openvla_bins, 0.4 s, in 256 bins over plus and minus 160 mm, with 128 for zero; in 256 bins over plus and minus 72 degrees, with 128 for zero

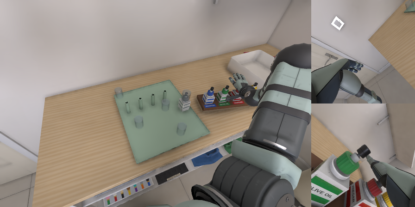R 425 -73 789, 10 25 96, 16 -96 23, 25, tips 47 87 62, 22 121 81, 4 129 86, -15 121 82. L -494 199 353, 0 66 75, 54 63 -56, 81, tips 13 10 103, 18 -89 104, 3 -89 105, -11 -90 102. Base. Head -33 48. Camera 601, 0 -67 -75

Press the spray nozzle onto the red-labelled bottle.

126 108 106 128 128 128 78 128 128 128 128 128 128 128 128 128 128 128 128 130 126 129 128 128 128 255 128 128 128 128 128 128 128 128 128 128 128 128 128 128 128 128 128
